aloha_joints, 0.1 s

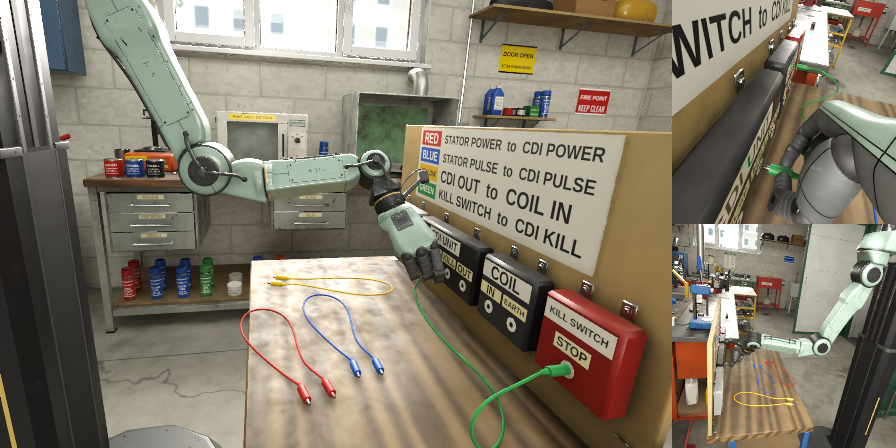R joints 4 18 79 -36 -76 102, 689 -158 96, 43 1 -90, -9 -99 -6, 0, tips 23 41 129, 25 66 131, 8 54 75, -14 52 67. Torso joints 757. Base. Camera 337 -809 395, 21 94 -26, 98 -20 4
[0.073, 0.312, 1.387, -0.620, -1.331, 1.785, 0.00, 0.023, 0.041, 0.129, 0.025, 0.066, 0.131, 0.008, 0.054, 0.075, -0.014, 0.052, 0.067, 0.757, 0.000, 0.000, 0.000]

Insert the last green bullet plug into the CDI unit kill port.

[0.071, 0.324, 1.369, -0.622, -1.326, 1.791, 0.00, 0.024, 0.047, 0.126, 0.026, 0.061, 0.128, 0.008, 0.054, 0.076, -0.014, 0.052, 0.067, 0.757, 0.000, 0.000, 0.000]
